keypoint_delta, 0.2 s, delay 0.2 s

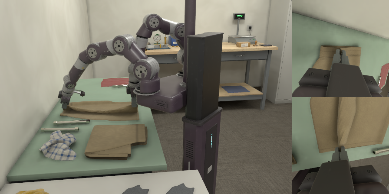R -85 541 1450, -7 99 13, -17 -14 98, 7. L -520 558 1502, -37 82 44, 2 -47 88, 7. Base. Camera 759, -1 32 95, 100 2 0

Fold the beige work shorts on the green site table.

R502523480501501495500500504 L500515490501497503501502495 B500500500
